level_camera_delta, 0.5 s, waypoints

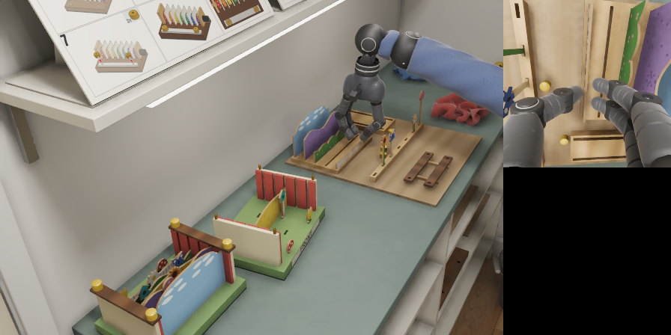R 239 704 1300, -8 100 5, -81 -9 58, 12, tips 0 -18 177, 15 17 178, -15 17 178. Base. Camera 1595, -4 52 85, 100 7 0

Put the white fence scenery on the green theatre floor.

R502511502501500500500t500500500i500499500m500500500 B500500500
